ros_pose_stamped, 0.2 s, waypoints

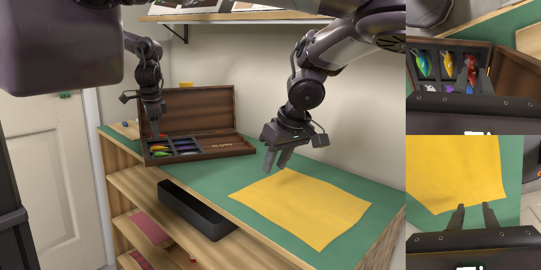R 428 -250 890, 9 28 -96, -95 32 0, 34. L 408 203 854, 11 4 -99, 48 87 9, 20. Base. Camera -128 -548 1202, 67 65 -36, 70 -71 1
right_pose: {position: {x: 0.4282, y: -0.2501, z: 0.8903}, orientation: {x: -0.577, y: 0.803, z: 0.087, w: 0.121}}
right_gripper: {position: 0.0343}
left_pose: {position: {x: 0.4083, y: 0.2026, z: 0.8538}, orientation: {x: 0.252, y: 0.966, z: 0.032, w: 0.049}}
left_gripper: {position: 0.0199}
base: {forward: 0.0000, left: 0.0000, turn_left: 0.000}

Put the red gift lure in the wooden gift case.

right_pose: {position: {x: 0.4283, y: -0.2497, z: 0.8902}, orientation: {x: -0.577, y: 0.803, z: 0.087, w: 0.121}}
left_pose: {position: {x: 0.4082, y: 0.2026, z: 0.8418}, orientation: {x: 0.250, y: 0.967, z: 0.032, w: 0.048}}
left_gripper: {position: 0.0171}
base: {forward: 0.0000, left: 0.0001, turn_left: 0.000}
